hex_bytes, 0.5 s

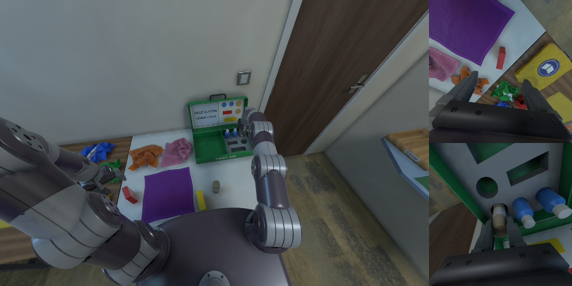R 201 745 708, 2 95 30, -100 0 5, 29. L -446 594 243, -11 98 14, -79 0 -61, 94. Base. Head -9 52. Camera 838, 0 78 62, 100 0 0

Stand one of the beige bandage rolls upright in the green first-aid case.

80180480A8008008007FA800800800800800800000800800800800800
